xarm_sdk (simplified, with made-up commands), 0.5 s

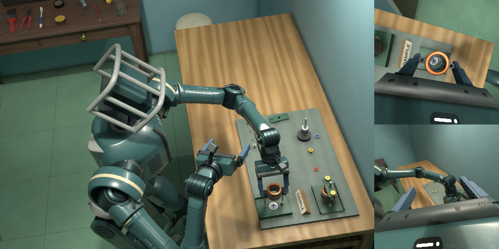R 385 -50 432, 22 94 -25, 96 -17 21, 110. L 525 13 120, 16 -44 -89, -93 -36 0, 78. Base. Camera 596 -992 1635, -22 63 -75, 97 23 -10
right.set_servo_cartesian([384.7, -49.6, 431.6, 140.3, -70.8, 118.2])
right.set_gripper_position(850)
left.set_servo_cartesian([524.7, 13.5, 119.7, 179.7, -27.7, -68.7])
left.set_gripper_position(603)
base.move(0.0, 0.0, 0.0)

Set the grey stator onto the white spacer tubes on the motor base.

right.set_servo_cartesian([384.5, -49.5, 431.6, 140.2, -70.8, 118.2])
left.set_servo_cartesian([523.4, 14.2, 106.4, 179.7, -27.7, -68.7])
left.set_gripper_position(532)
base.move(0.2, -0.2, 0.0)
